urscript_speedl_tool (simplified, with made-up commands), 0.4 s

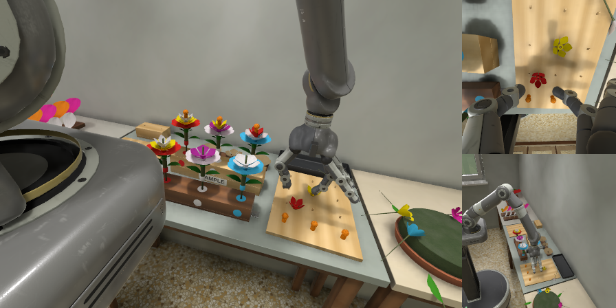R 223 353 489, 3 100 -1, 95 -3 -30, 53, tips 0 -39 176, 30 124 157, 0 37 178, -30 124 157. Base. Camera 451, 4 49 87, 100 -8 0

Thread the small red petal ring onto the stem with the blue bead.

speedl(in_tool([0.000, -0.002, 0.012, 0.00, 0.00, 0.00]), a=5)
rq_move(166)
set_thumb([0.000, 0.000, 0.000])
set_index([0.000, 0.000, 0.000])
set_middle([0.000, 0.000, 0.000])
set_ring([0.000, 0.000, 0.000])
set_base([0.000, 0.000, 0.000])
